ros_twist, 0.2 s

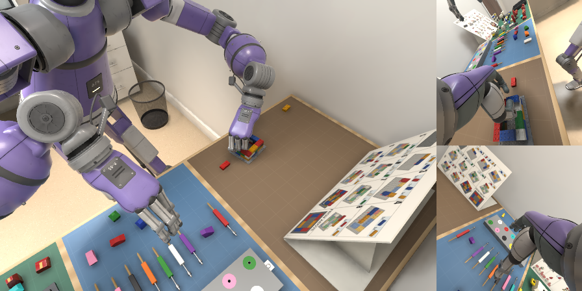R 419 -206 226, 0 0 -100, 100 0 0, 96, tips 15 -12 123, 21 106 124, 4 106 125, -13 107 122. L 409 158 38, 0 0 -100, -10 99 0, 9, tips 18 -30 106, 18 -64 108, 7 -43 74, -10 -40 66. Base. Camera 658 -331 655, -37 55 -75, 85 52 -4

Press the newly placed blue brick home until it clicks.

right_twist: {linear: {x: 0.000, y: 0.000, z: 0.000}, angular: {x: 0.00, y: 0.00, z: 0.00}}
right_gripper: {position: 0.096}
right_thumb: {thumb_x: 0.000, thumb_y: 0.000, thumb_z: 0.000}
right_index: {index_x: 0.000, index_y: 0.000, index_z: 0.000}
right_middle: {middle_x: 0.000, middle_y: 0.000, middle_z: 0.000}
right_ring: {ring_x: 0.000, ring_y: 0.000, ring_z: 0.000}
left_twist: {linear: {x: 0.000, y: -0.002, z: -0.006}, angular: {x: 0.00, y: 0.01, z: -1.15}}
left_gripper: {position: 0.009}
left_thumb: {thumb_x: 0.000, thumb_y: 0.000, thumb_z: 0.000}
left_index: {index_x: 0.000, index_y: 0.000, index_z: 0.000}
left_middle: {middle_x: 0.000, middle_y: 0.000, middle_z: 0.000}
left_ring: {ring_x: 0.000, ring_y: 0.000, ring_z: 0.000}
cmd_vel: {linear: {x: 0.000, y: 0.000}, angular: {z: 0.00}}
